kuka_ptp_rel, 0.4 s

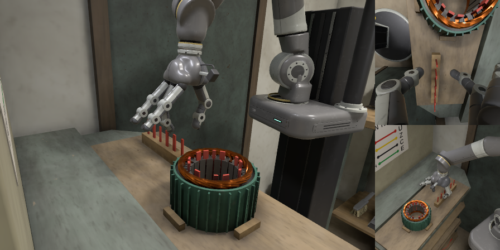R joints 23 10 38 123 -22 53 -9, 487 96 149, 7 2 -100, 97 25 8, 61, tips 0 -44 176, 30 125 157, 0 40 178, -30 125 157. Torso joints 735. Camera 713 689 363, -35 -88 -33, -93 36 3

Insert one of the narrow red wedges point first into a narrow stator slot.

PTP_REL {A1 1.68, A2 1.51, A3 2.37, A4 0.40, A5 -1.66, A6 -1.41, A7 2.47}
GRIP(46.7)
SET_thumb({thumb_x 0.0, thumb_y 5.4, thumb_z 0.1})
SET_middle({middle_x 0.0, middle_y -5.7, middle_z 0.1})
